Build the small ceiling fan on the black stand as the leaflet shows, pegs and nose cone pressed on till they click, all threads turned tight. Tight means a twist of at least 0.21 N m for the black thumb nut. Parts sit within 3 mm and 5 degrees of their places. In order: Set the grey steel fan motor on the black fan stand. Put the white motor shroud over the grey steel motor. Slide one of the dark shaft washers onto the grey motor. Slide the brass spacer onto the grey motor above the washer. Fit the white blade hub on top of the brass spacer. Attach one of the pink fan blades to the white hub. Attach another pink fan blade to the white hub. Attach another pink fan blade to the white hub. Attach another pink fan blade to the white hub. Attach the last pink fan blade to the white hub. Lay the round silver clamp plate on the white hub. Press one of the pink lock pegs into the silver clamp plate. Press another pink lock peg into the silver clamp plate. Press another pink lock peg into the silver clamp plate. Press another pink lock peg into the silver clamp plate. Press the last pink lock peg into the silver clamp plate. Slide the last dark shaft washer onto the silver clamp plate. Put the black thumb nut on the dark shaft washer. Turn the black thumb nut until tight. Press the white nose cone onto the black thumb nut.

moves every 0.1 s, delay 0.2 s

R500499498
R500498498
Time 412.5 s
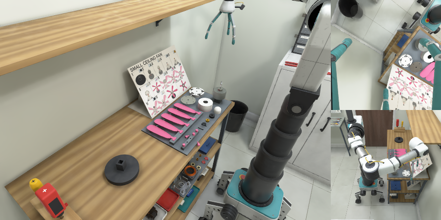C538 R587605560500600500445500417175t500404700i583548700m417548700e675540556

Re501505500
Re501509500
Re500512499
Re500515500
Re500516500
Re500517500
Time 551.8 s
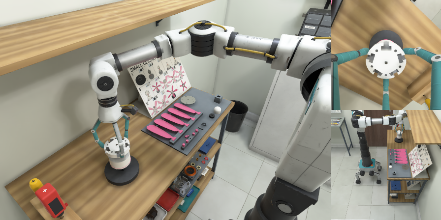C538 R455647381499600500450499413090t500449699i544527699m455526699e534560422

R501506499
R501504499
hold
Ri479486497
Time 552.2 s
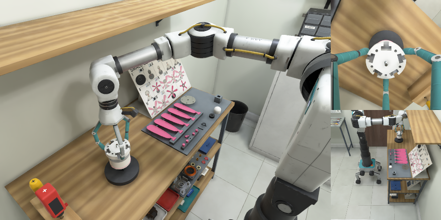C538 R455650381499600500450499413090t500449699i544527699m455526699e534561422

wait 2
Rt500511499i486491498m515491498
R500499499500499500500t500502500i497498500m504498500
Rt500499500i501500500m499500500
R500498499500500500500t500498500i501501500m499500500
R501498498t500498500i501501500m498500500
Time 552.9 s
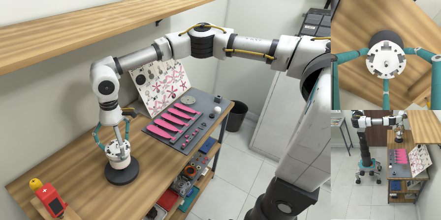C538 R455651381499600500450499413091t500449699i545527699m455527699e534561422

R501497498501500500500t500498500i501501500m498501500
R501494498t500494500i505502500m494503500
R500489498t500493500i506502500
R500482498
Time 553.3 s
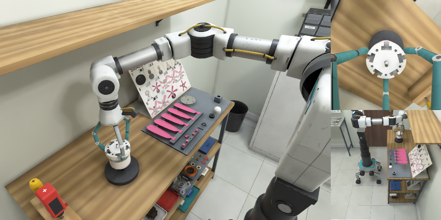C538 R455650381499600500450500413097t500445699i547529699m452528700e534561422

R500476499
R501476499
R500480499500501500500
R500487498
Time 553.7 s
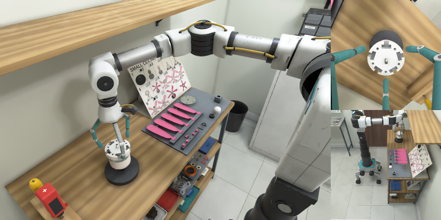C538 R455646381499600500450500413108t500439699i552530699m448530700e534559422

R500493498
hold
hold
hold
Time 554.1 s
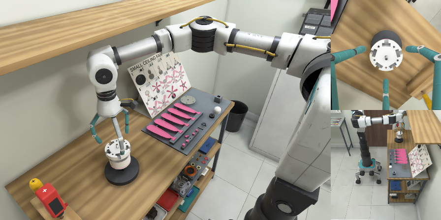C538 R455641381499600500450500414108t500439699i552530699m448530700e534556422

R507499505500499500500t500503500i497499500m502499500
R515499513500498500500t500509500i493496500m507496500
R528499525500496500500t500512500i490494500m510494500
R540500536500495500500t500512500i490494500m510494500
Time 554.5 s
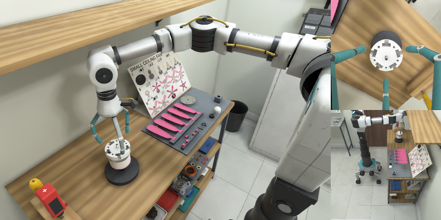C538 R457641382499600500450500413101t500443699i549529699m450529699e535556424

R550502545500494499500t500512500i490494500m510494500
R555506550500493499500t500512500i490494500m510494500
R557510552500492499500t500512500i490494500m510494500
R558514553500492499500t500512500i490494500m510494500
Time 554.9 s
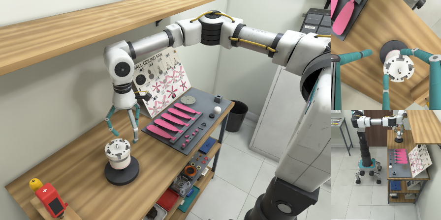C538 R470642395499600500456500410069t500460699i536521699m464521700e547555439

R558516553500492499500t500512500i490494500m511494500
R559516553500492499500t500512500i490494500m511494500
R558516553500492499500t500512500i490494500m511494500e564503535
R558516553500492499500t500505500i490494500m510494500
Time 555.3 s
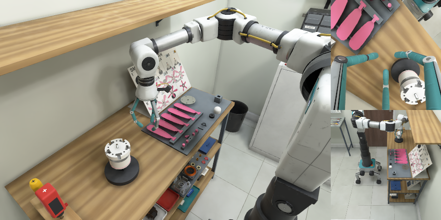C538 R488647413499600500464500407038t500477699i523513699m477513700e566556454

R558516553500492499500t500505500i496498500m505497500
R558517553500492499500t500501500m501500500
R558516553500492500500t500506499i494497498m506497498
R558516553500492500500t500501500i498499500m501499500
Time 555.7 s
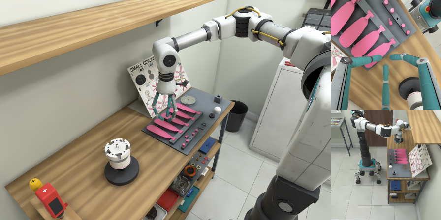C538 R504651429500600500471500404020t500484699i515509700m486508700e581557462

R558516554501492500500t500504499i495497499m505497499
R558516554501492499500t500498501i501500501m498501501
R558516554501492499500
R557518552500493499500i502501501e559504500
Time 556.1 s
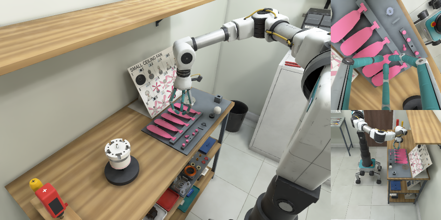C538 R522657447499600500480500402012t500488699i511507699m490506699e603559468

R552523548500494500500
R545527541500496500500
R534527531501497500500
R524524521
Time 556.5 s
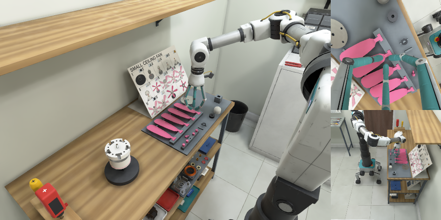C538 R539664464500600499487499401016t500485700i513507700m487507700e622561468

R514516511
hold
R502502501
hold
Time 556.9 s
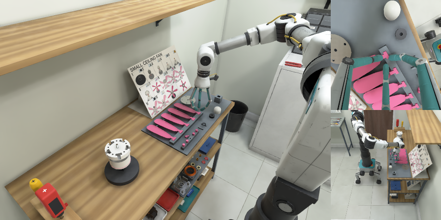C538 R547671471500600500489500401016t500485700i513507700m487507700e629564468

hold
hold
R500505499
R500510499500501500500
R500515498
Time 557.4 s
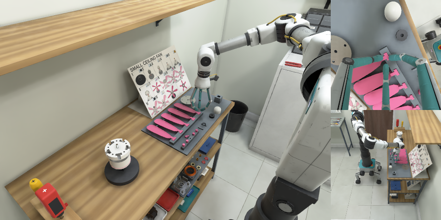C538 R547672471500600500489500401016t500485700i513507700m487507700e629564468

R500516498
R500511498
hold
hold
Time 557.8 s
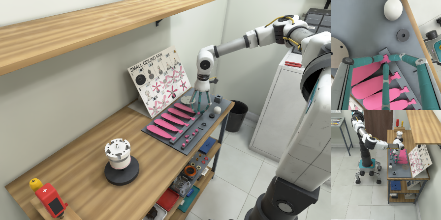C538 R547676471500600500489500401016t500485700i513507700m487507700e628566468

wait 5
R499499499
Rt500500499
hold
hold
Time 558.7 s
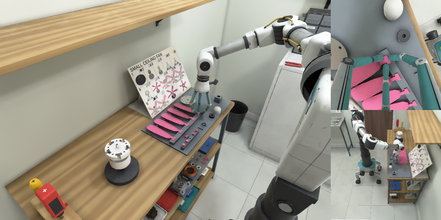C538 R547677471500600500488500401016t500485700i513507700m487507700e628566468

hold
Rt500500501
Rt500503501i495498500m504497500
Rt500504500
Rt500506500i495497500m504497500
Rt500505500i499499500m505498500
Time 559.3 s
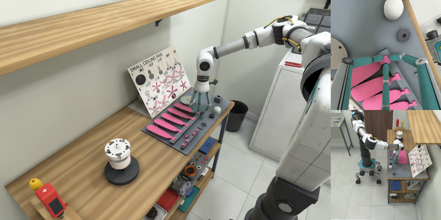C538 R547677471500600500489500401015t500486700i512507700m488507700e627566468

Rt500505500m501500500
Rt500506500
Rt500502499i497498499m503498499
R501500498t500507497i490494496m511493496
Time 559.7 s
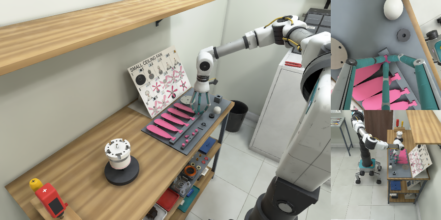C538 R547677471500600500489500401006t500492700i510505700m492505700e627566468

Rt500509496i487492495m514491495
Rt500511496i486492495m515491494
Rt500512495i485492494m516490493
Rt500513495i484491493m518489492
Rt500514494i482490492m519489491
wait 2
R501495498
R501490498
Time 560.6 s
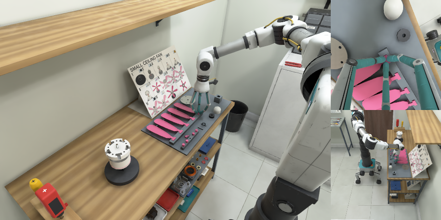C538 R547677471500600500489500401004t500493699i508504699m492505700e628566468

R500484498
R498479496500498500500
R490474489500492500500
R480469480500485500500
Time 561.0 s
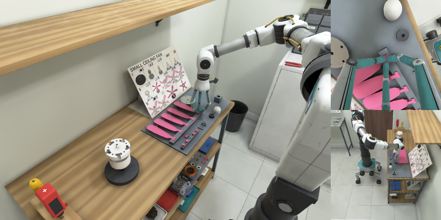C538 R547674471500600500489500401004t500493699i508504699m492505700e628566468

R466467467500475500500e473489503
R455466456500466499500e459488503
R448467448500460499500e449487503
R444468444500457500500e443489500
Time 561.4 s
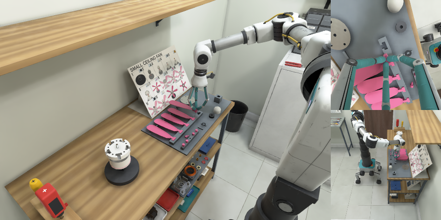C538 R540665465500600500506500400004t500493699i508504699m492505700e626563468

R444468443499456500500e441490497
R443466444499456500500e440488494
R444467443499456500500e437488490
R444468443500456500500
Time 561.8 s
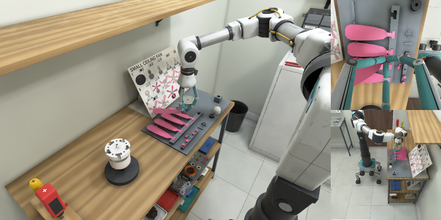C538 R523655448501600500551500414004t500493699i508504699m492505700e608559468

R443467444500456501500
R443468443500456501500
R444469442499457501500
R444471441499457500500
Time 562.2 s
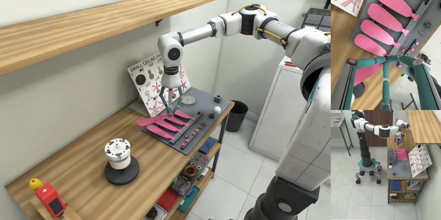C538 R503644428501600500588499453004t500493699i508504699m492505700e582554462

R446479439500456500500
R447487435500456501500e437497460
R449493432500456501500
R449497431500456501500
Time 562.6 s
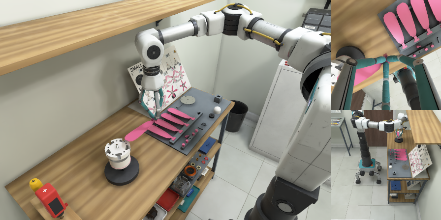C538 R486637409502600500600498499004t500493699i508504699m492505700e561552451

R450498430499456501500
R451499430499456501500
R453501434499459501500
R459505441500463501500
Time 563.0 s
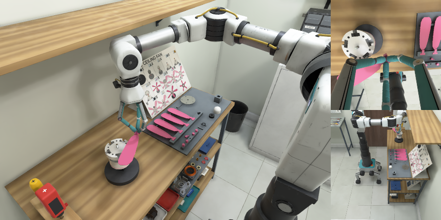C538 R472637390502600500592499540004t500493699i508504699m492505700e547553439

R471512458500474501500
R483517475500484501500
R494515489
hold
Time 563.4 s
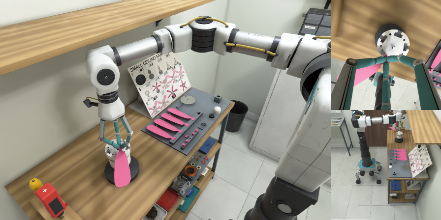C538 R459640372502600500570499572004t500493699i508504699m492505700e532557420

hold
hold
R500499499
hold
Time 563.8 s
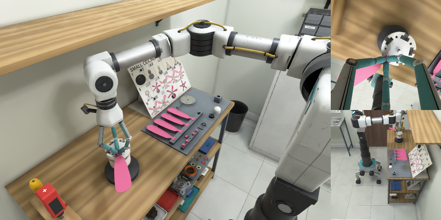C538 R458642371501600500568500574004t500493699i508504699m492505700e532558419

hold
R499500498502500498500
R499501498503501497500
R499502498
R499503498
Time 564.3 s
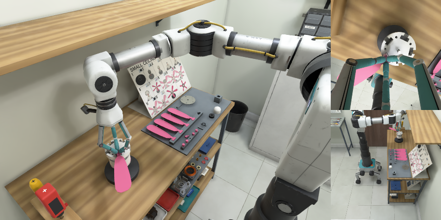C538 R458642371502600501568498573004t500493699i508504699m492505700e531558418

R500503499501500499500
R500504499
R500505499
R501506499
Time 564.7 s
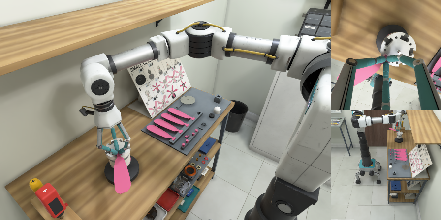C538 R458643371504600502568496573004t500493699i508504699m492505700e530559416

R501507499
R501507499
R500506498
R500504498
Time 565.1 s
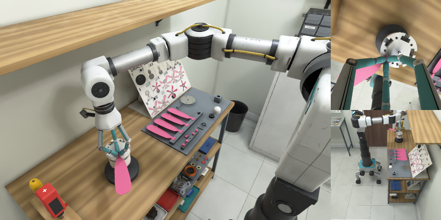C538 R458646371504600503568495573004t500493699i508504699m492505700e530560416

hold
hold
hold
hold
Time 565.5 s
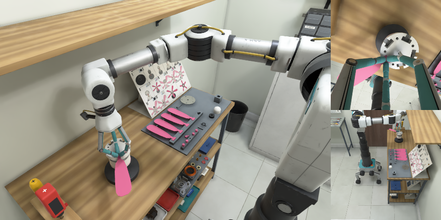C538 R458647371504600503568495573004t500493699i508504699m492505700e530561416

hold
hold
R501500499
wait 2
R501500499500499500500i483491493m518489492
Rt500507497i490495496m511494495
R500499499t500497499i500501499m500500498
R500499499500501500500t500493500i505503500m495503499
R500499499500500500500t500492501i505504501m495503500
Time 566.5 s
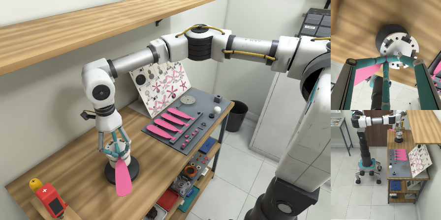C538 R458647371504600503567495574004t500492699i508504699m492505700e530561416

R500497498t500495501m495503501
R501491499m499501501
R503484502500501500500
R513481514500503500500t500501500
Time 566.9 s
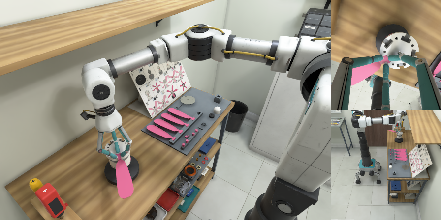C538 R458647371504600503568495574016t500485700i512507699m487507699e530561416

R524483527500505500500
R536489543500506500500
R545494553500507501500
R550497559499508501500
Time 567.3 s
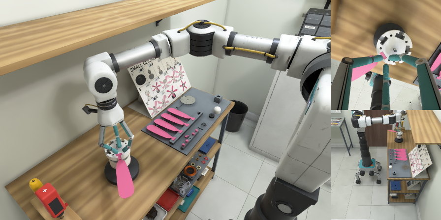C538 R462642376504600503570496571017t500485700i513507700m487508700e535557425

R553499560499508500500e555493557
R553499561499508500500
R552499560500508500500
R552500560500508500500
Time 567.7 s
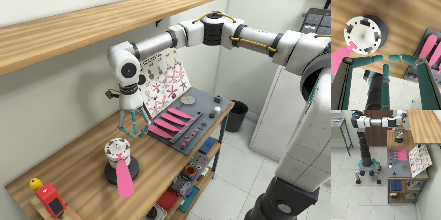C538 R475641393502600502575497566017t500486700i513507700m487508700e547556440

R552502559500508500500
R553509557500508500500
R554517554500508500500
R554524551500508500500
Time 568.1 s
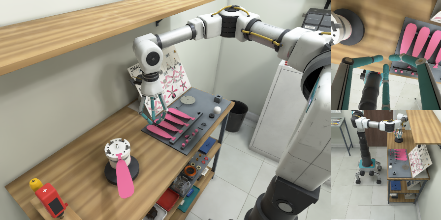C538 R491641413502600501580498559017t500486700i513507700m487508700e567554455

R555528549500508500500
R555531548500508500500e563513517
R555532547500508500500e565511514
R555532547500508501500e564510510
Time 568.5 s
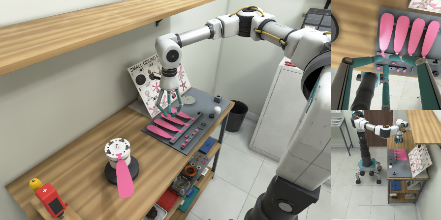C538 R508648431501600500585499552017t500486700i513507700m487508700e587557464

R554533546500508501500
R549535544500507501500
R543537538
R533534530
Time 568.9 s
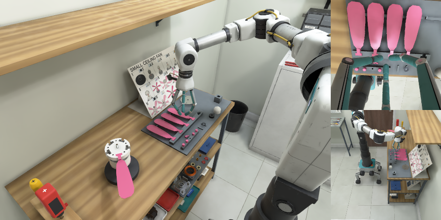C538 R525659446500600500590500544017t500486700i513507700m487508700e607561468

R523528521
R513517512
hold
hold
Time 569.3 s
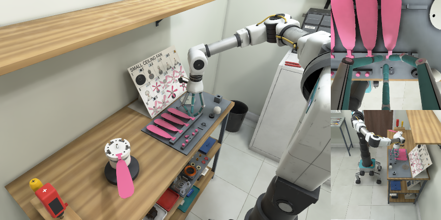C538 R536670458500600499591500541017t500486700i513507700m487508700e619565468

hold
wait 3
R499498498
hold
hold
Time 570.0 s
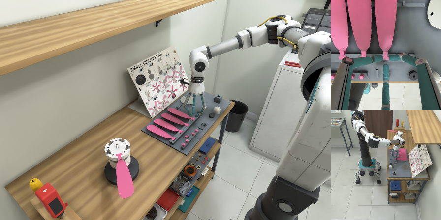C538 R538672459500600500591500541017t500486700i513507700m487508700e620566468

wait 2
R500504498500501500500
R501509498
R501514498
R501514499
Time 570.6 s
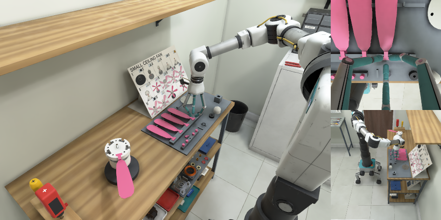C538 R538672459500600500591500541017t500486700i513507700m487508700e620566468

R501510499
hold
R500501498
hold
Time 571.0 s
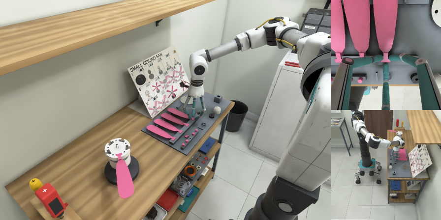C538 R538677459500600500592500540017t500486700i513507700m487508700e619568468

hold
Rt500502500i498499500m502498500
Rt500505500i495497500m505497500
Rt500505500m505497500
Rt500505500i495497500m505497500
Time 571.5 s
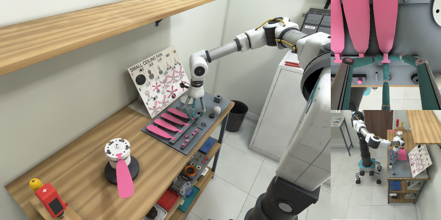C538 R538677459500600500592500540014t500487700i512507700m488507700e619568468

Rt500505500i495497500m501499500
Rt500506500i499499499
Rt500503500i497499499m503498499
Rt500506497i491495496m509495496
Rt500510495i485491494m515491494
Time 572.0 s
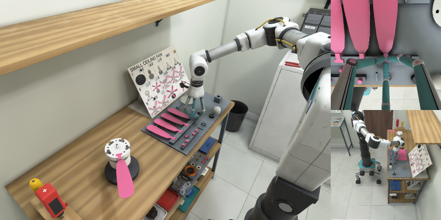C538 R538677459500600500592500540005t500493700i508505700m491505700e619568468

Rt500514493i480488491m519489491
hold
hold
hold
R500495499
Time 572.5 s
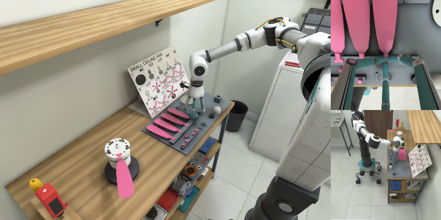C538 R538677459500600500592500540004t500492699i508505700m492504700e619568468

R500490499
R499484498t500512495i483490492m517491493
R498477497t500510497i485492494m514493495
R492467491
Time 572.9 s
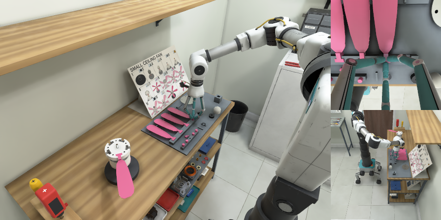C538 R538676459500600500592500540004t500493699i508505700m492504700e619568468

R485456485e494483501
R474446475m514492494
R466439467
R461436461
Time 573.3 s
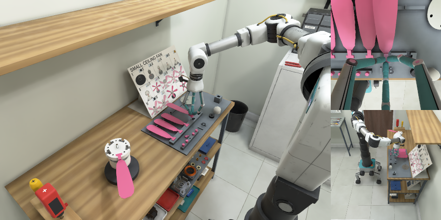C538 R535665457500600500592500540004t500493699i508505700m492504700e619565468

R458435459
R454442458
R449453455
R443470452500499499500e436484487
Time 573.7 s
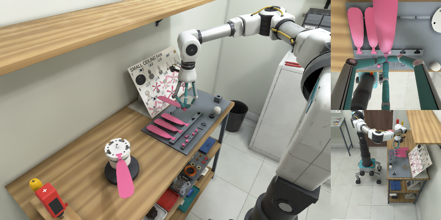C538 R521644443500600500592500540004t500493699i508505700m492504700e605556468

R437484449
R433493447500499500500
R431497447
R430498446
